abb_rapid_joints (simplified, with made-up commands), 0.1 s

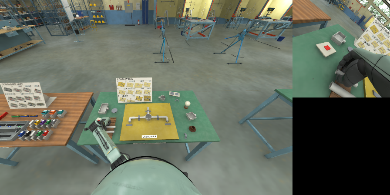R joints -44 22 72 -26 -67 46, 583 388 16, 0 0 -100, 100 3 0, 16, tips 20 39 148, 31 74 150, 8 75 149, -13 49 72. Torso joints 780. Base. Head 0 45. Camera 111 0 891, 71 0 -71, 0 -100 0
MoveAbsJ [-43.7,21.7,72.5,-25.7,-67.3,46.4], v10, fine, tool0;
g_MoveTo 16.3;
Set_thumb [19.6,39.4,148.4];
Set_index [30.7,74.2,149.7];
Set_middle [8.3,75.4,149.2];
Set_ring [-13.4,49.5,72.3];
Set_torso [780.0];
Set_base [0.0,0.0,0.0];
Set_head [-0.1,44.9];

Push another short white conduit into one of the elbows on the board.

MoveAbsJ [-43.7,21.7,72.9,-25.6,-67.7,46.2], v20, fine, tool0;
g_MoveTo 0.5;
Set_thumb [20.6,49.4,145.4];
Set_index [29.7,67.2,147.8];
Set_middle [8.3,71.4,147.2];
Set_ring [-13.4,50.3,70.0];
Set_base [-0.2,0.0,0.0];
